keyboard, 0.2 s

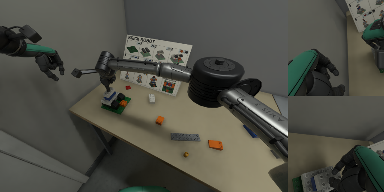R -191 382 442, 0 100 1, -40 -1 92, 0, tips 15 37 124, 16 57 125, 7 43 74, -10 40 66, -22 39 60. L -332 242 360, 0 100 1, -5 1 -100, 11, tips 15 -28 124, 15 -65 125, 7 -43 74, -10 -40 66, -21 -39 60. Base. Head -2 40. Camera 487, 0 70 71, 100 0 0

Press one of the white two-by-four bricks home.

R> f4 L> x1
